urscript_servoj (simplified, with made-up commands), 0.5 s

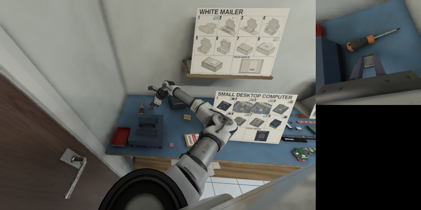R joints 69 84 -93 88 -71 68 -54, 793 -129 54, 19 49 -85, 93 -38 -1, 29. Torso joints 677. Base. Head -16 45. Camera 248 -23 622, 68 -20 -71, -28 -96 0
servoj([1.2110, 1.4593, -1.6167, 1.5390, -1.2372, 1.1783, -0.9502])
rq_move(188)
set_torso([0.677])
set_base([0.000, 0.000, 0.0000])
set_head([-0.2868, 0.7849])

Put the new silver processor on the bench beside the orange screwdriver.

servoj([1.1867, 1.4131, -1.6411, 1.4915, -1.2522, 1.1684, -1.0248])
rq_move(255)
set_head([-0.2855, 0.7848])
